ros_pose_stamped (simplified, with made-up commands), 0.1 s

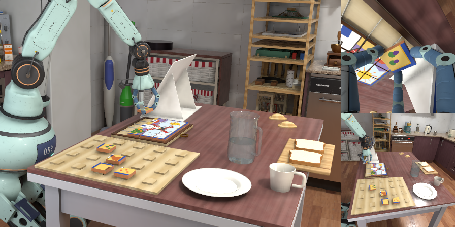R 353 249 72, 8 12 -99, -8 99 11, 52, tips 0 -35 146, 27 16 146, -30 17 146. Base. Camera 852 -1445 527, -22 94 -26, 97 23 4
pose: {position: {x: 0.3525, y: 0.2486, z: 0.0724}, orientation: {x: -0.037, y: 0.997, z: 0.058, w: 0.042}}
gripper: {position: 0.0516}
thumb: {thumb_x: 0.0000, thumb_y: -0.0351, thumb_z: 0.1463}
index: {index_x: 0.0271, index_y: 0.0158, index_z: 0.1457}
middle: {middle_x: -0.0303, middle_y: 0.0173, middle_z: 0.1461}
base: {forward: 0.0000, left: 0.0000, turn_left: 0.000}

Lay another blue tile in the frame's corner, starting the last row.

pose: {position: {x: 0.3566, y: 0.2641, z: 0.0624}, orientation: {x: -0.142, y: 0.986, z: 0.067, w: 0.059}}
gripper: {position: 0.0365}
thumb: {thumb_x: 0.0000, thumb_y: -0.0292, thumb_z: 0.1442}
index: {index_x: 0.0226, index_y: 0.0135, index_z: 0.1440}
middle: {middle_x: -0.0239, middle_y: 0.0108, middle_z: 0.1440}
